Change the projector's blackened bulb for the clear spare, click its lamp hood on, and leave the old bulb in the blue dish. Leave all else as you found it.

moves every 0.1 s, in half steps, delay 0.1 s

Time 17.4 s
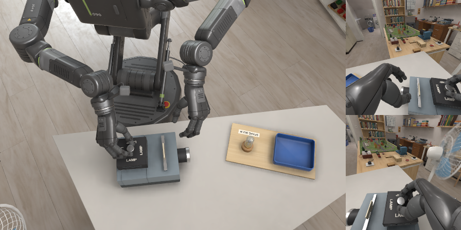C563 R459724344549585481471495404017t514529624i524561626m506560625r490541558l479540553e377693423 L498713357453584472448500586038t515479624i523427626m506426625r490460566l478461560e549663459

R497462503i499494498l500501499
Rt501512497m500495498r499501499l500501499
Rt501514496i499493498r499502499
R499496502t501515496m499494498
hold
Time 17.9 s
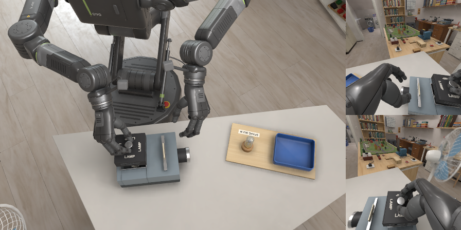C563 R459718344549585481471495404017t515529624i524561625m506560625r490542556l478542551e378690424 L498713357453584472448500586038t515479624i523427626m506426625r490460566l478461560e549663459

Ri499492498
Rt501514496
hold
R497498503
hold
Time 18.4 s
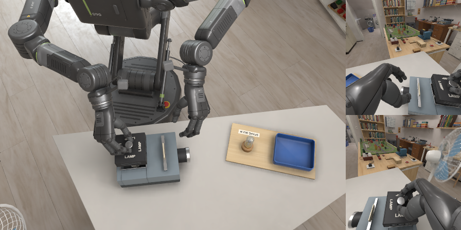C563 R459718344549585481471495404017t514529624i524561626m506560625r490543556l478542551e378689424 L498713357453584472448500586038t515479624i523427626m506426625r490460566l478461560e549663459

hold
R472492502 L476504497
R445490502 L453514490
R416490501 L426524483
R405494504 L414526480
R398496504 L408530478
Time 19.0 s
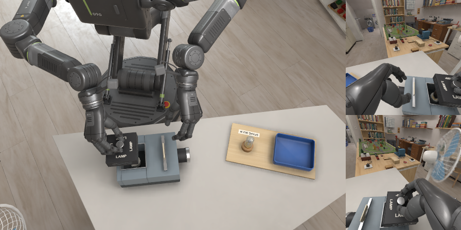C563 R450717344549585480471495404017t514529624i524561626m506560625r490543556l478542551e369689424 L491716354453584472448500586038t515479624i523427626m506426625r490460566l478461560e544659453

R398496504 L411530477e437488433
R403496504 L415530478e448510432
R409496503 L420528482e461526436
R428498503 L436520484e475534446
R447496502 L453512490e483528461
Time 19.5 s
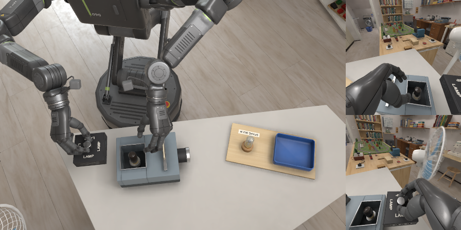C563 R426717344549585480471495404017t514529624i524561626m506560625r490543556l478542551e348690428 L469724348453584472448500586038t515479624i523427626m506426625r490460566l478461560e530658437

R472498504 L474506496e491520476
hold
hold
hold
hold
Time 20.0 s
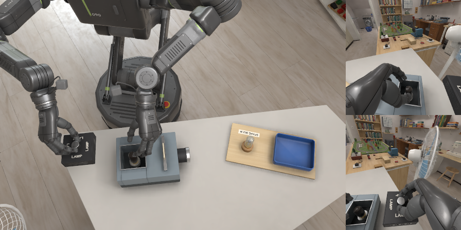C563 R419717344549585481471495404017t514529624i524561626m506560625r490543556l478542551e343691429 L463726346453584472448500586038t515479624i523427626m506426625r490460566l478461560e528662432

hold
R497496503 L493514496t500497500i500503500m500501500l501500499e496518484
L486530490t501490499i500506499m500504499r500500498l501500498e494532473
Rt502514496i498491497m500495498 L486538490t500499500i500501499m500502500r500499500l501500500e492536470
L489534495
L494528498r500500501l500500501
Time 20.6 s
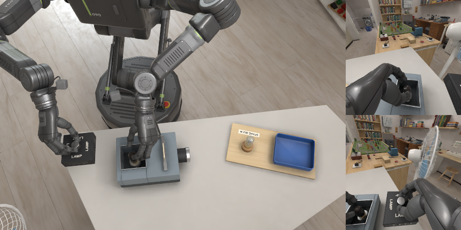C563 R419717344549585481471495404017t514529624i524561626m506560625r490543556l478542551e343691429 L461731345453584472448500586029t515474624i523431625m506429625r490460565l479461559e528666429

R499496504 L496526501
L497526503
L499526504
L499518502
L499504502
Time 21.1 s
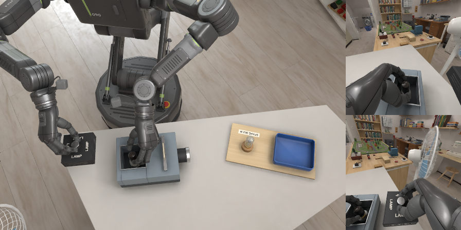C563 R419717344549585481471495404017t514529624i524561626m506560625r490543556l478542551e343691429 L460739344453584472448500586035t515478624i523428625m506429625r490460566l479461560e527670426

hold
Lt500497500i500501500m500502500
Lt500494500i500503500m500505500
hold
Lt500495500i500503500m500505500
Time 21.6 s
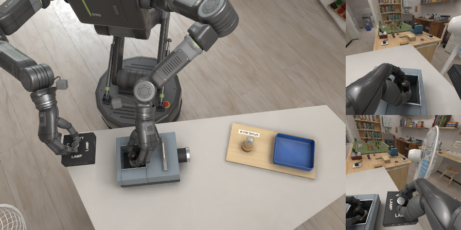C563 R419717344549585481471495404017t514529624i524561626m506560625r490543556l478542551e343691429 L461740344453584472448500586029t515474624i523430625m506432625r490460566l479461560e527670426

Lt500496500i500503500m500505500
Lt500496500i500503500m500505500
Lt500501500i500503501m500499500
Li500503501m500499500
Li500504500
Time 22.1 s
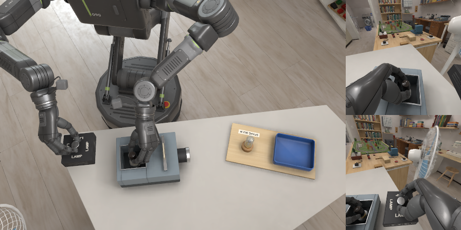C563 R419717344549585481471495404017t514529624i524561626m506560625r490543556l478542551e343691429 L461740344453584472448500586023t515472625i523433626m507435626r490460566l479461560e527670426

Lt501491498i500504499m500505499
Lt502476492i499511496m499512495r500500497l500500498
Lt503468487i498515494m499515493l501500497
Lt503470488r500500497
Lm499514494r500500497l501499497
Lr500500497
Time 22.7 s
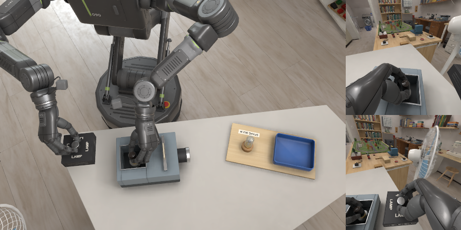C563 R419717344549585481471495404017t514529624i524561626m506560625r490543556l478542551e343691429 L461740344453584472448500586018t515469624i524435625m506436625r490460563l479461557e527670426

Ll500500498
Rm501496499 Li498515495m500514494r500500497l500500498
hold
Lr500499497l500499498
hold
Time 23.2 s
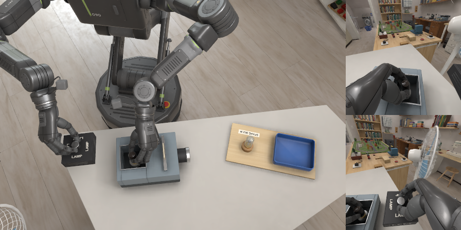C563 R419717344549585481471495404017t514529624i524561626m507561626r490543556l478542551e343691429 L461740344453584472448500586018t514469624i524435625m506436625r490460559l479460554e527670426

hold
L498470501r500499498l500499498
L497448501
L498446501t505470487i498516494m500516493r500499499
R498494506498500499500 Lt509465484i497517493m500516492r499498499
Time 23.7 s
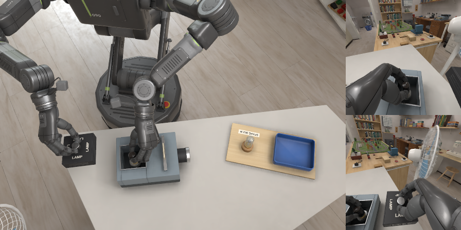C563 R419718343549585481471495404017t514529624i524561626m507561626r490543556l478542551e343691429 L461736344454584472448499586015t510468623i523439624m506437625r490459556l478459551e527668426

Lt508470485i499508497m500516492
Lt505480489i499509497m499510495
R498500499 Lt505480489i499511496m499511495
Lt500511506i501496503m500498504r500503510l501502509
Lt500509506i500497503
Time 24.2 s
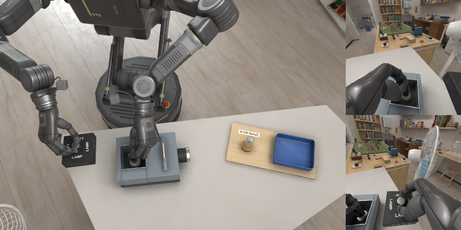C563 R419717344549585480471494404017t514529624i524561626m507561626r490543556l478542551e343691429 L461733344453584472448500586000t515450618i524446622m505447621r490457556l478459551e527667428

Rt503515496m499495498 Lt500507505i500498503m501498504
Lt499501502i500502501m500500503
L497486501t500498501i500505500m500501502
L495482503i500506500m500501502
L495484503t501493497i499504498m500501499l500500499
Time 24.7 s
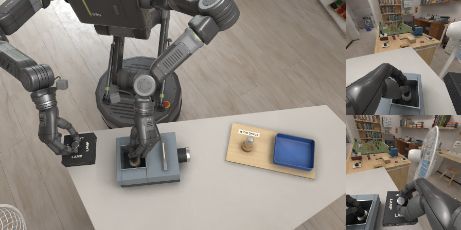C563 R419717344549585480471494404017t515529624i524561626m506561626r490543556l478542551e343691429 L461731344453584472448500586000t515458625i524446626m506448625r490460566l479461560e527666428

Lt502479491i498510496m499509495r500499498l500500497
Lt503472486i497513494m499512493r500500497
Lt502481492i498509496m500508496l501500498
Lt501488495i498505498m500504498
Lt500505499i499494500m500492501r500500501l501500501
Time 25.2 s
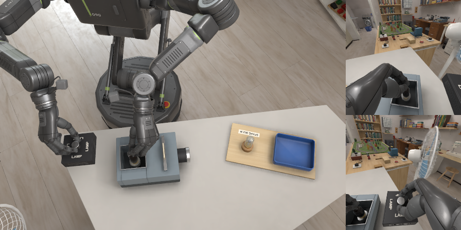C563 R419717344549585480471494404017t515529624i524561626m506561626r490543556l478542551e343691429 L460730344453584472448500586000t516453623i525448625m506450624r490460563l479461557e527665428

Lt499521501i500483501m500481502r500500502l500500502
Lt499525501i501481501m500479502
Li500485500r500500502l500500502
hold
hold
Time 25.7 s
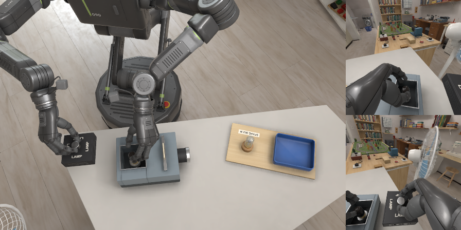C563 R419717344549585480471494404017t515529624i524561626m506561626r490543556l478542551e343691429 L461730344453584472448500586034t515477624i524429626m506428626r490460566l479461559e527665428

Lt500501500m500500499
hold
Li500501500
L499506502
L500520500
L502530501
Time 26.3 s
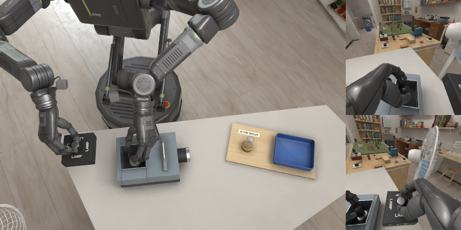C563 R419717344549585480471494404017t515529624i524561626m506561626r490543556l478542551e343691429 L461731344453584472448500586036t515479624i524428625m506428625r490460566l479461560e527665428

L500530500
L499528502
L497526503
L497518503
L499508504
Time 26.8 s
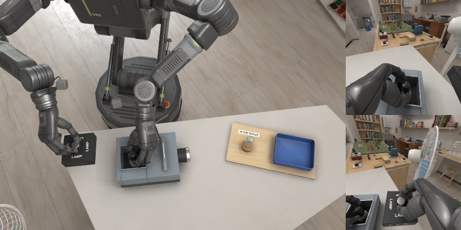C563 R419717344549585480471494404017t515529624i524561626m506561626r490543556l478542551e343691429 L461739344453584472448500586036t515479624i524429625m506428625r490460566l479461560e526669426

hold
hold
Lt500496500i500504500m500505500
hold
Li500505500
Lt500497500i500505500m500505500
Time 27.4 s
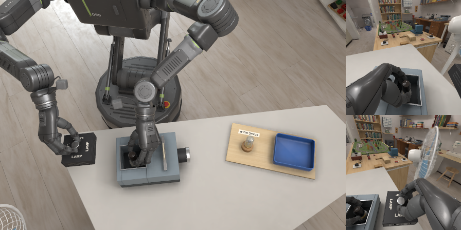C563 R419717344549585480471494404017t515529624i524561626m506561626r490543556l478542551e343691429 L461740344453584472448500586030t515476624i524431625m506431625r490460566l479461560e526669426

Lt500497500m500505500
Lt500497500i500505500
Lt500497500i499500500m500505500
Lt500501500m500505500
Lt500499500i500502500m501500500
Lt502476493i499514496m500510495r500500498l500500498
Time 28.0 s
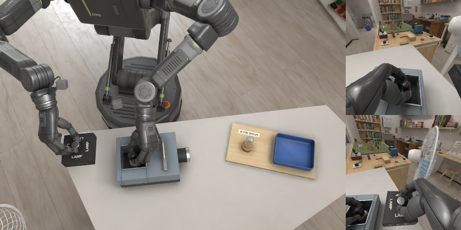C563 R419717344549585480471494404017t515529624i524561626m506561626r490543556l478542551e343691429 L461740344453584472448500586022t515473624i523435626m506438626r490460566l479461560e527669426

Lt505460483i497522492m499518490r500500497
Lt505460481i497522491m499519490l501500497
Lt506460480i496523490m499521489r500500497
Lt506459479i496524490m498522488r500500497l501499497
Lt507455475i494526488m499525486
